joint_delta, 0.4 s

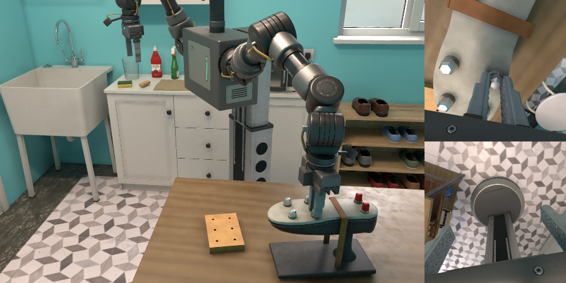R joints 159 7 -122 113 -40 54 -159, 382 -64 399, 0 0 -100, 0 -100 0, 110. L joints -32 126 -76 69 32 49 -72, 209 840 185, 0 0 -100, 27 96 0, 15. Torso joints 740. Camera 765 1437 726, -39 -82 -42, -90 44 -1

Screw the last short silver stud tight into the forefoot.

L418493447457683463111495
